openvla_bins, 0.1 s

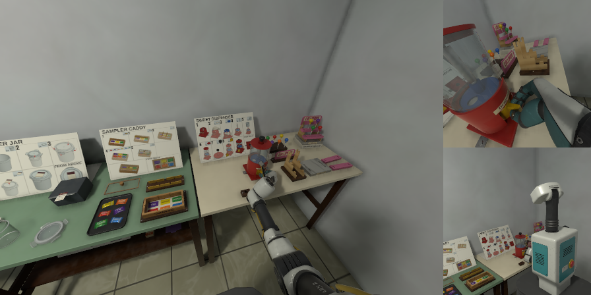R 243 156 874, -23 5 97, 96 -16 24, 9, tips 14 33 124, 23 57 125, 6 57 125, -10 43 56, -22 41 51. Base. Camera 681, 0 -81 -59

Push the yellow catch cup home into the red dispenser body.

128 128 128 128 128 128 0 128 122 130 128 131 130 128 130 129 128 128 128 128 128 128 128 128 128
